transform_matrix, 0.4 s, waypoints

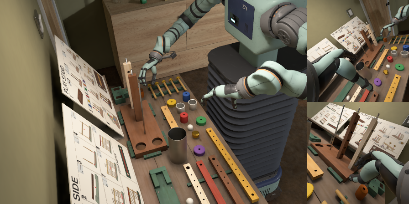R 457 -102 103, 21 47 -86, 89 26 36, 28, tips 13 19 104, 17 59 105, 3 60 105. L 327 313 262, 2 -31 -95, -88 45 -17, 81, tips 13 10 103, 18 -89 104, 3 -90 105. Base. Camera 691 941 882, -18 -75 -64, -95 30 -9
right matrix: -0.396 0.894 0.209 0.457 0.841 0.262 0.473 -0.102 0.369 0.363 -0.856 0.103; gripper: 0.028; thumb: 0.013 0.019 0.104; index: 0.017 0.059 0.105; middle: 0.003 0.060 0.105
left matrix: -0.482 -0.876 0.020 0.327 -0.837 0.453 -0.308 0.313 0.260 -0.165 -0.951 0.262; gripper: 0.081; thumb: 0.013 0.010 0.103; index: 0.018 -0.089 0.104; middle: 0.003 -0.090 0.105
base: 0.000 0.000 0.000

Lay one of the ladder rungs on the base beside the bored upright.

right matrix: -0.192 0.980 0.046 0.443 0.660 0.094 0.745 -0.165 0.726 0.173 -0.665 0.082; thumb: 0.013 0.020 0.104; index: 0.018 0.059 0.105
left matrix: -0.482 -0.876 0.020 0.327 -0.837 0.453 -0.307 0.313 0.259 -0.165 -0.952 0.261
